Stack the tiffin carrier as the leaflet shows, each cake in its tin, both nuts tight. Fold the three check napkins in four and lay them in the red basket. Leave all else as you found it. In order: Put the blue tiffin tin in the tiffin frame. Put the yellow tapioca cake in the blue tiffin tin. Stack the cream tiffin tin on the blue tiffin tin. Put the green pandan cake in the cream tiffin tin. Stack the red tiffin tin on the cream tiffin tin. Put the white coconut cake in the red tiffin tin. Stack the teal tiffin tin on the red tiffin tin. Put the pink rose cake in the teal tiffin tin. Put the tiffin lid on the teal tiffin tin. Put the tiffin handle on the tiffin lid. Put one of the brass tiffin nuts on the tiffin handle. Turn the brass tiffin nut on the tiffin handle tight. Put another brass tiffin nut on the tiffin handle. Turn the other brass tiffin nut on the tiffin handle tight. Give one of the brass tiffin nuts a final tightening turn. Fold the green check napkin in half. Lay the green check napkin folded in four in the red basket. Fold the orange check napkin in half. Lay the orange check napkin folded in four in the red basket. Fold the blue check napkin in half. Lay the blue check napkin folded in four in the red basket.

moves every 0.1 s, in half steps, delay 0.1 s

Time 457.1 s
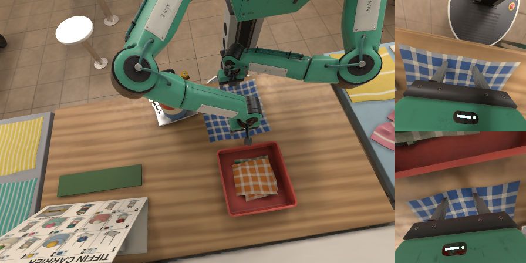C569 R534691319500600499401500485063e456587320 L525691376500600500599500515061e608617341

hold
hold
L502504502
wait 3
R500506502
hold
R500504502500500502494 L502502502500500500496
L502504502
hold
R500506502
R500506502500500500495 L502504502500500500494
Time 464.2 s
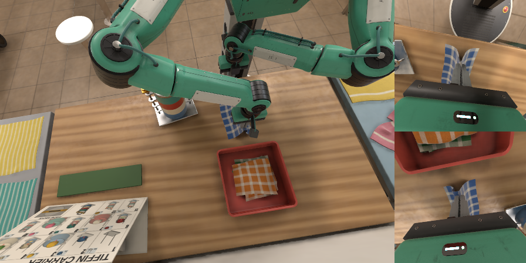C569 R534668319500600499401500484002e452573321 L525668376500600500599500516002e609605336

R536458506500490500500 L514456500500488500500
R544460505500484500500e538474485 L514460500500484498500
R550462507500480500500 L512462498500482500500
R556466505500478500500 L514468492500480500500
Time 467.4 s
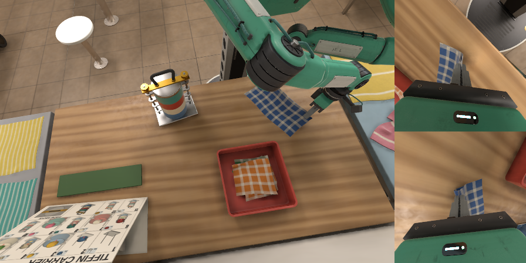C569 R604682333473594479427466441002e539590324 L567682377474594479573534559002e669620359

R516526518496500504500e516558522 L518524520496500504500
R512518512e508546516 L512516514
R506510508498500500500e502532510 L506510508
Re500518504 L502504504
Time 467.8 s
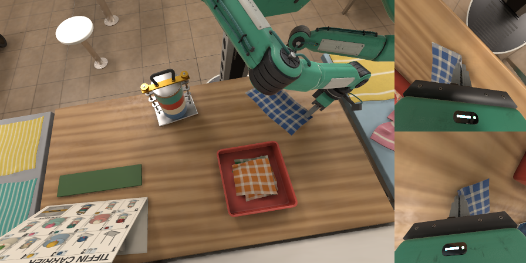C569 R607687336471593476428462442002e541599328 L571686380471593477573537558002e674622364

R498500502
L498500502
hold
hold
hold
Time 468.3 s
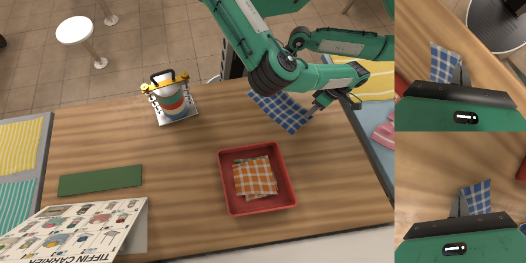C569 R607687336471593476428462442002e541600328 L571687380471593477573537558002e674622364

R496498502 L496498502
L494498500
R496498500
hold
hold
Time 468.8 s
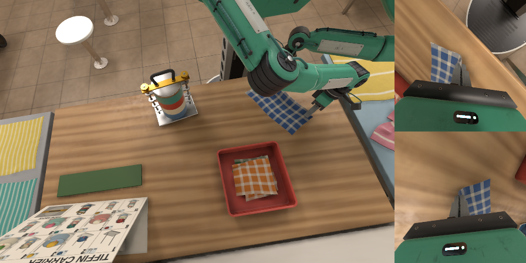C569 R607687336471593476428462442002e541600328 L571687380471593477573537558002e673622364

hold
R500498504500500500514 L500498504500500500514
R502496506500500500534 L502498506500500500534
R506494508 L506494510
R510490510 L510490512500500498500
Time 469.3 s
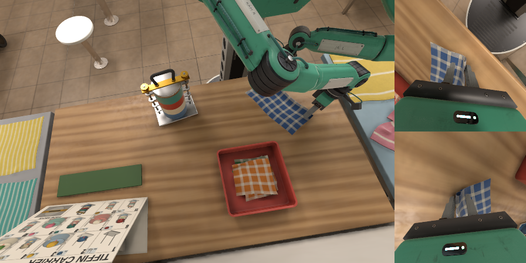C569 R608687337471593476428462442036e542600328 L572686381471593477573537558036e674622365

R514486512504500494500 L512486510504500494500
R514482510510500490500 L512484508508500490500
R508480504512500486500 L508482506512500486500
R506480504514500484500 L506480504514500484500
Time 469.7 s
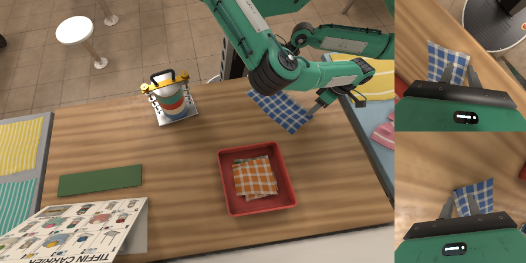C569 R611684338476595481426470440036e540599327 L575683383477596482575529560036e673620362

R506480504514500482500 L506480502514500482500
R506480504514500482500 L506480504514500482500
R506480504514500482500 L506482504514500482500
R506478504514500482500 L506480504514500482500
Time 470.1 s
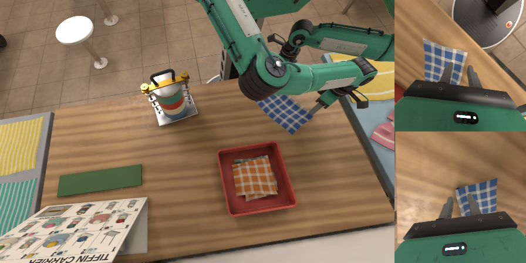C569 R612680339489599491423486438036e532599323 L576679383489599492577514562036e668616356

R506480504512500486500 L506480502512500486500
R506482502508500490500 L504482502508500490500
R504486504 L504488502504500494500
R502490504502500498500 L502492504502500496500
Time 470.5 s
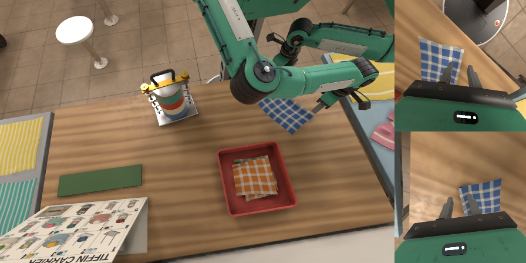C569 R614676339497600497422495437036e528599321 L578676383497600498578504562036e665613353

hold
hold
L498498500
hold
hold
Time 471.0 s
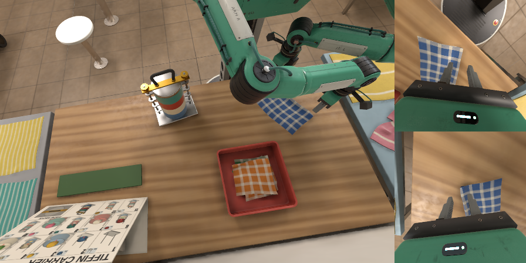C569 R614676339497600497422496437036e528599321 L578675383498600498578503562036e665612352

Re506472496
Re514448494
Re522434496
Re524438500
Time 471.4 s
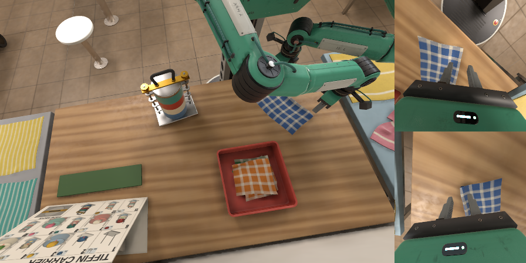C569 R614676339497600497422496437036e531591321 L578675383498600498578503562036e665612352

R498496500e516446500
hold
hold
hold
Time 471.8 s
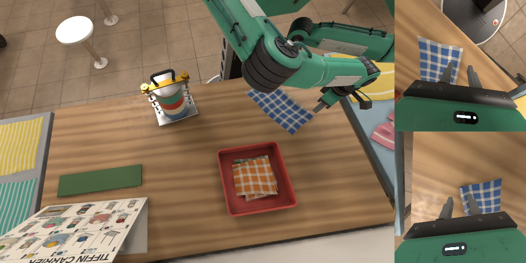C569 R614676339497600497422496437036e534584321 L578675383498600498578503562036e665612352

hold
R486498496500504500503 L504500498500496500504
R474498492500508500508 L512500494500490502508
R462498487502518498500 L516500492500480504500
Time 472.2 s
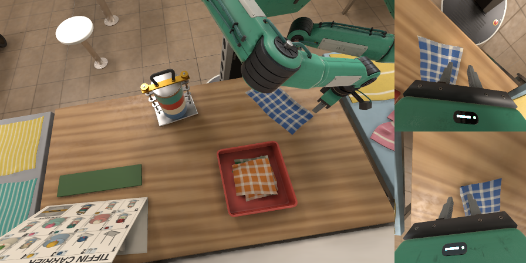C569 R613676338497600497421496439044e531583320 L579676383498600498577503564044e667612353

R458498487506526498503 L516500492502474504503
R462498487506532498500 L512500492502470504500
R468498490506536498503 L508500492500466506500e532500528
R472498492506536498500 L508500494500466506500
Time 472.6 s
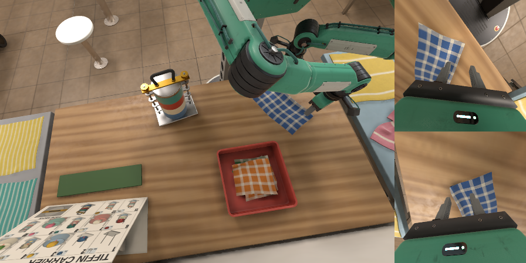C569 R605676336498600501411499455050e523583317 L582676381495600499563504578047e675613359

R474498492506536498503 L508498496502466506505
R474498492506534500500 L506500496502466506500
R474498492506534500500 L506500494500466506500
R474498492506536498500 L508500492500466504500
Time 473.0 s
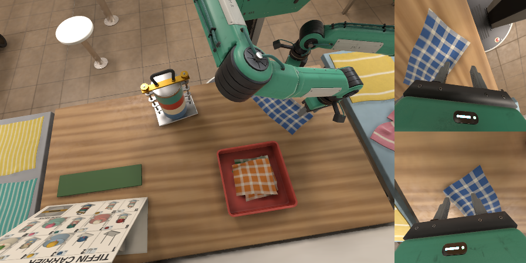C569 R600675334500600506402501479053e516584315 L584676379491600498542506591052e680614365

R474498494506536498505 L506498492502466504505
R474498494506536498500 L506500492502466506500
R474498494508536498503 L506502492500466506500
R474498494508534498500 L506502492500466506500
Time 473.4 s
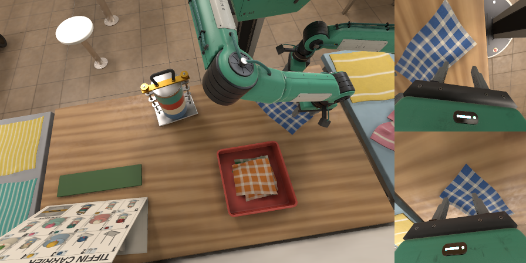C569 R595675332504599510400503505061e508586314 L586676377487599496518506598057e685616371

R474498496506534498500 L504500492502466506505
R474500498506536498500 L504500490502466506500
R474500500506536498500e464498496 L504500490500466504500
R472500502506534498500 L504502490500466504500
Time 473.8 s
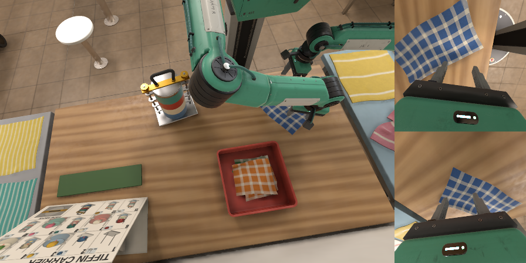C569 R590676331508599513405504530061e500586313 L587677375484599494493505600062e688618377

R474500504506534498500 L504502490500466506500
R474502508506536500500 L502502488500466506500
R476502510506536500500 L502500488502466506500e508502516
R476502514506536498500 L502502488502466506500
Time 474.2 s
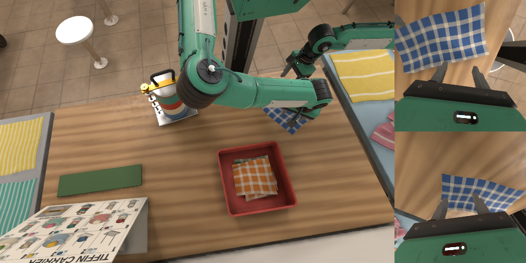C569 R584676332513598514418503557061e493587313 L588677372482598490465504594062e690620381

R476504520506534498500 L502502488500466506500
R472508530506534498500 L502504486500466506500
R471510542506532498500 L502504482502468504500
R469512556504522498500 L502508468500474504500
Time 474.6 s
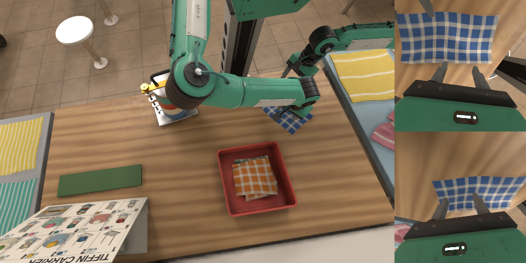C569 R580677337518597515432501573061e486589313 L589678369481597487446501584062e692622385

R471514560502510500500 L501510458500482502500
R479512550502504500500e494508502 L503510462
R486506532e498506502 L502506472500498500500
R492502516e498500500 L500504488
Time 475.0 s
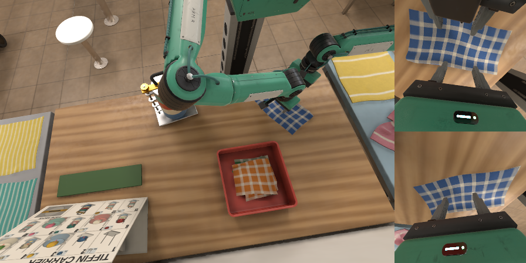C569 R575680347520597515438500579061e483591314 L589680361481597485437500578062e691622384

Re500500500
hold
hold
hold
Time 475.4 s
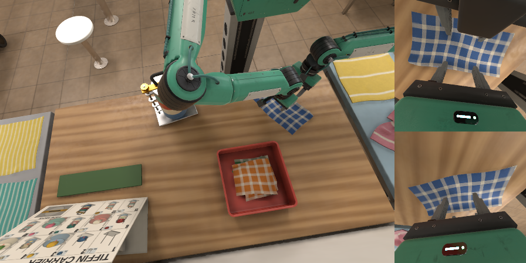C569 R575680348519597515438500578061e483591314 L589680360481597485437500578062e691622384

R496502500 L498502498
R494508496 L496508494
R492518494 L494518490
R490526492500498500500 L494528488
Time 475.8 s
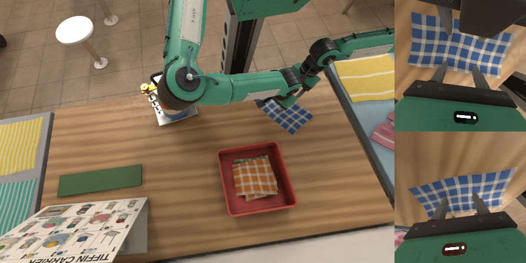C569 R574682347519597515438500578061e482592314 L589682359481597485437500578062e691623384

R490530494 L496530492
R494526496 L498528496
R498520500 L498520500
R500512502498500500500 L498512502
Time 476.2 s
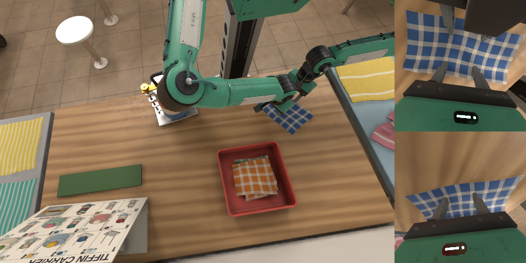C569 R573688346519597516437500578061e482596315 L588688358481597485437500578062e689625385

R498504502 L498504502
R498500502
hold
hold
hold
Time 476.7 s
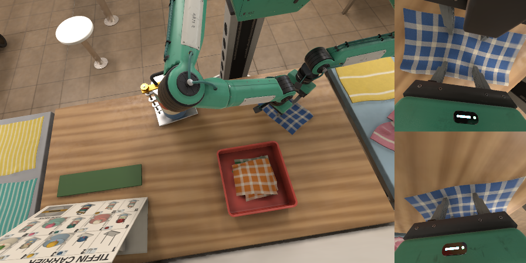C569 R573689346519597515437500578061e482596315 L588689358481597485437500578062e689625385

R500500502 L498500502
R500504502 L498502500
R500506502 L498504500
R500506504 L498504500
R500504504 L498504502
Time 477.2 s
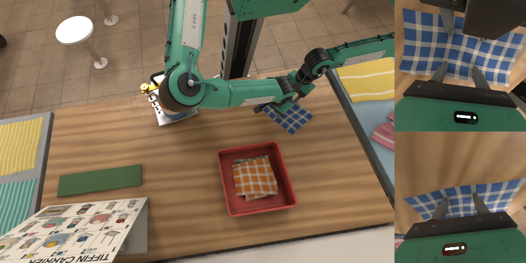C569 R573690346519597515437500578061e483597315 L588690357481597485437500578062e689626385

R500504504 L498504502
R498506502 L498506500
L498506500500500500497
L498506500500500500490
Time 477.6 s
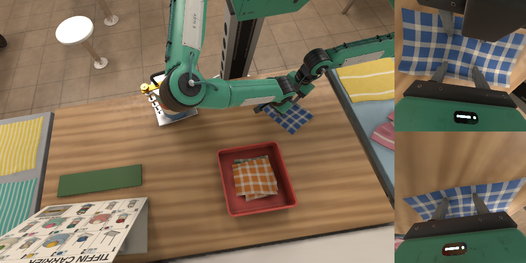C569 R573690346519597515437500578061e483597315 L588690357481597485437500578052e689626385

L498504502
L500504502500500500509
hold
R498504502
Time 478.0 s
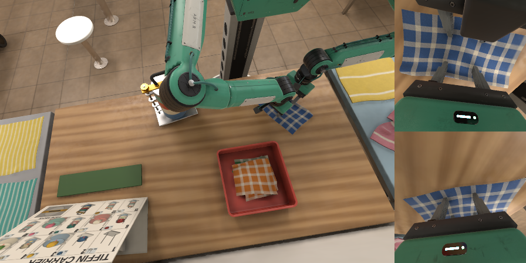C569 R573690346519597515437500578061e483597315 L588690357481597484437500578061e689626385

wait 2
R498504502500500500500
hold
R498506502
hold
R498504502500500500495 L500504500500500500495
hold
L500506502500500500495
R498506502
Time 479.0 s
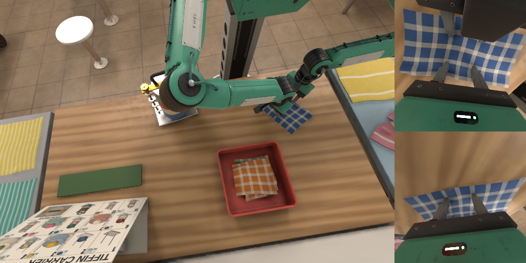C569 R573690346519597515437500578056e483597315 L588690357481597484438500578056e689626385

R498506502500500500494 L500504502502500500494
hold
hold
R498504502
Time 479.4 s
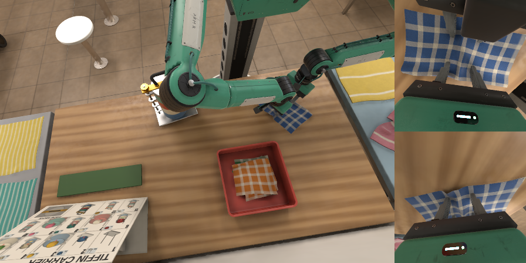C569 R573690346519597515437500578050e483597315 L588690357481597485438500578050e689626385

R498504502500500500495 L500506500500500500495
hold
R498506502 L500504502
hold
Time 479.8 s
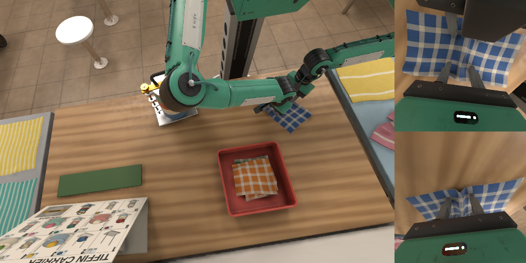C569 R573690346519597515437500578046e483597315 L588690357481597484438500578045e689626385

R498506502500500500494 L500504502500500500495
hold
R498504502
hold
R498506502500500500495 L500506502500500500494
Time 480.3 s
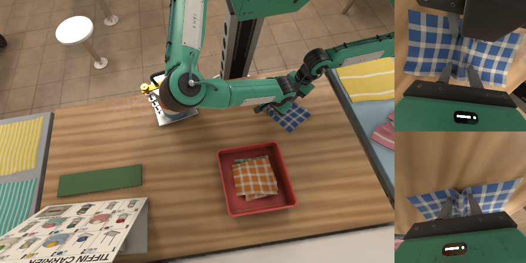C569 R573690346519597515437500578040e483597315 L588690357481597484438500578040e689626385

hold
L500504502
hold
R498506502500500500495 L500504502502500500495
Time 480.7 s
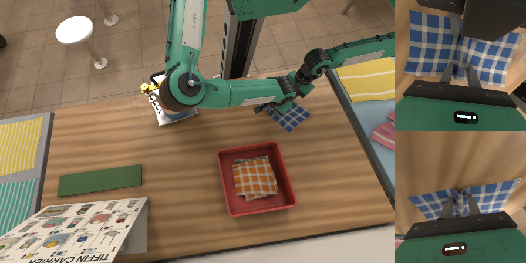C569 R573690346519597515437500578035e483597315 L588690357481597484438500578035e689626385

R498504502
hold
R498506502 L498506502
R498506502500502500494 L498504502500498500495
hold
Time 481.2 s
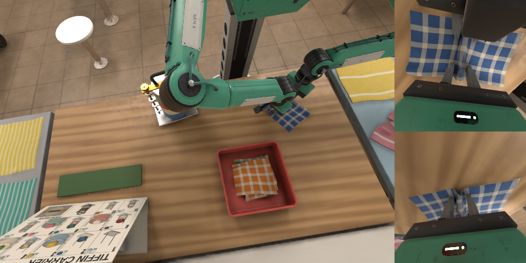C569 R573690347519597515437500578025e483598315 L588690357481597485438500578025e689626385

hold
L500506502
R498504502500500500495 L500506502500500500495
L500504502
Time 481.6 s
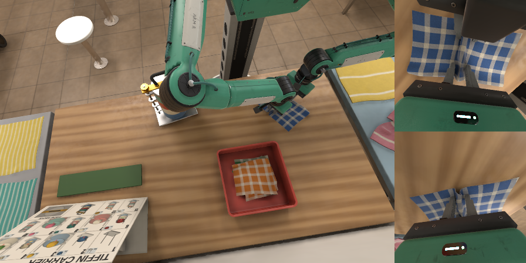C569 R573690347519597515437500578020e483598315 L588690357481597484437500578020e689626385

R498506502
hold
R498506502500500500494 L500506500500500498494
hold
L500504502
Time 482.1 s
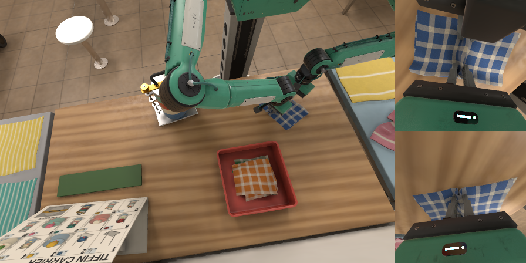C569 R573690347519597515437500578015e483598315 L588690357481597484437501578015e689626385

hold
R498504500500500500495 L500506500500500500495
hold
R498506502 L502504500
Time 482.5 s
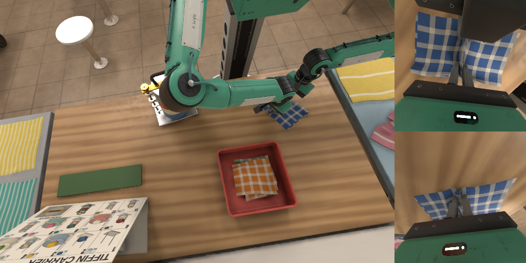C569 R573690347519597515437500578012e483598315 L588690357481597484437500578010e689626385

hold
R498506502500500502495 L502504500500500500497
L500506502
L500506502
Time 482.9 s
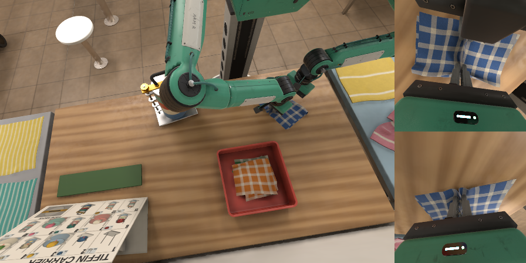C569 R573690347518597515437500578009e483598315 L588690357481597484437500578005e689626385

R496506500500500500500
R496506500500500500495 L500504502502500498495
hold
L502506502
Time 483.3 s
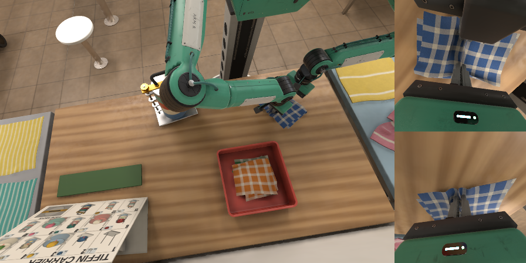C569 R573690347519597515437500578007e483598315 L588690357481597485438500578002e689626385

L502506502500500500500
hold
hold
R498496502 L502498502
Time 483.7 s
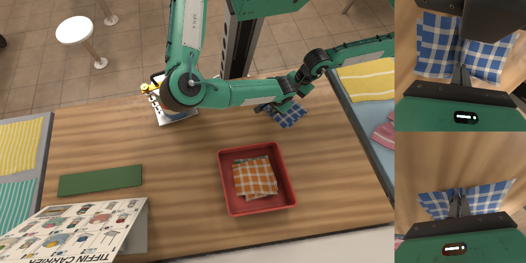C569 R573690347519597515437500578007e483598315 L588690357481597484438500578002e689626385

R498486502 L502486502
R498466500 L500466502
R498448500 L498448502
R498438500e490458492 L498438502
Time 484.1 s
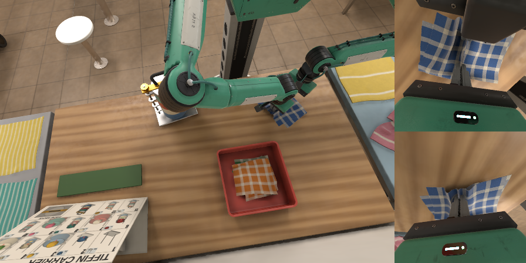C569 R573684346518597515437500578003e482594315 L588684357481597484438500578002e690624384

R498436502e496460494 L498436502
R498434500e490458494 L498434498
R498434498e490460496 L496434498
R496434494e486456496 L496434494
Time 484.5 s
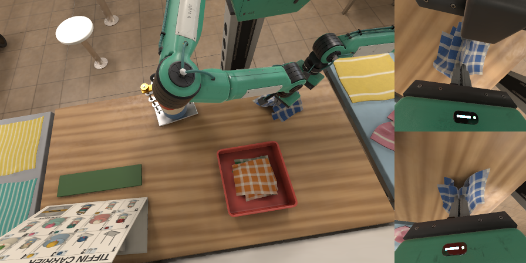C569 R573671346518597515437500578003e480586313 L588671357481597485438500578002e690619380

R494436490 L494438490
R494438486 L492438484
R492440482 L492440480
R490442476 L490442476
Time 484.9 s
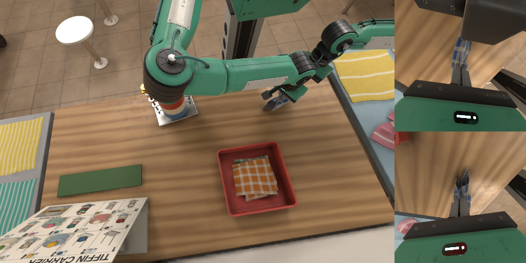C569 R572658343518597515437500578003e476577313 L587658354481597485438500578002e689614374

R488444472 L486444472
R484450466 L484448464
R481454460 L481456460e480474464
R477462454500502500500 L477464454e477474462
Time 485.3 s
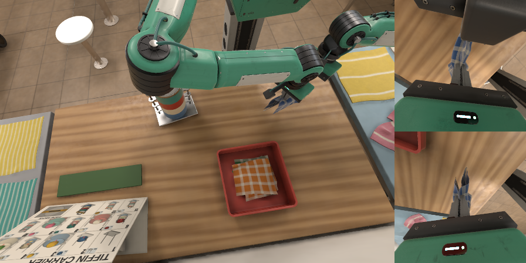C569 R569646335518597515437500578003e471571314 L583647346481597485438500578002e685609367

R473468450500504500500 L473470450500502500500
R469478450500506500500 L473478446500506500500
R467484450500508500500e468490510 L473484444498508500500
R467488448500510500500e466490512 L471488442498510500500
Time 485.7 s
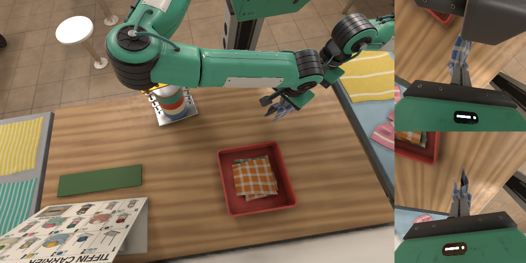C569 R562642324519597515441500581003e463568317 L578642334480597486441500581002e679605360

R467490448500510500500 L471490442498510500500
R467492448500512500500 L471492444500510500500
R467488446498512500500 L473486440498510500500
R467492448498510502500 L473492442500512500500
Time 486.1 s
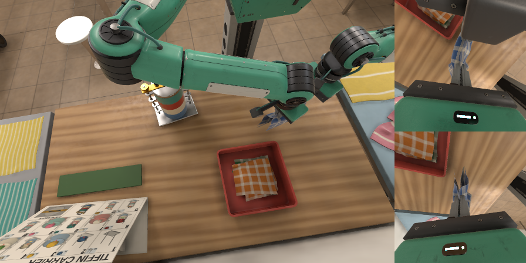C569 R557640314521597513447500585003e456567319 L572641323480597487447500585002e673604353

R467490448500510502500 L473492442498512500500
R469490448500510500500 L471490442498510500500e464484474
R469490450500510500500 L473490444498508500500
R471490454498508500500 L475492450500506500500
